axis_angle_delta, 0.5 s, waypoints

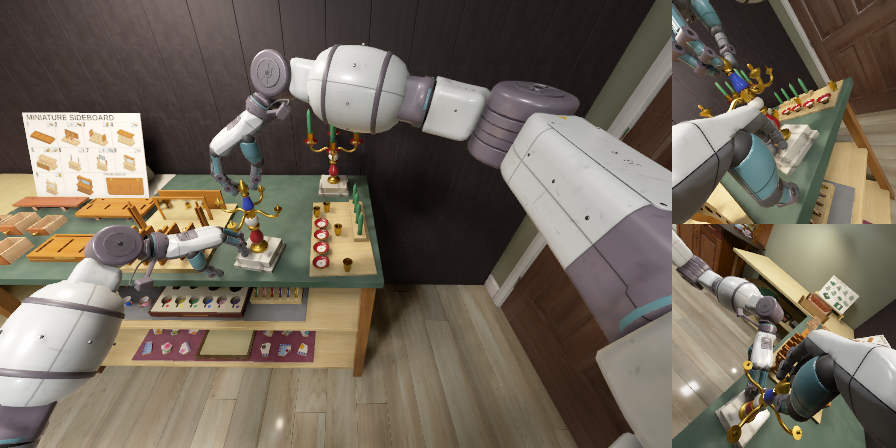R 795 -47 251, 1 0 -100, 18 98 0, 22, tips 21 37 153, 34 80 154, 9 78 154. L 769 40 43, 13 -34 -93, -29 89 -36, 61, tips 22 -17 153, 30 -99 155, 5 -99 154. Base. Head -24 40. Camera 216 -35 565, 71 -32 -63, -41 -91 0

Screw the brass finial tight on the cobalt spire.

right position: 0.3 0.1 -0.3; rotation: 0.02 0.08 1.00 9.5; gripper: 0.0; thumb: 0.3 2.0 -0.6; index: -0.1 -1.2 -0.2; middle: -0.1 -1.0 -0.3
left position: 0.0 0.0 -1.7; rotation: 0.74 0.67 -0.01 2.6; gripper: 5.8; thumb: 0.0 0.1 0.0; index: 0.0 0.0 0.0; middle: 0.0 0.7 0.2
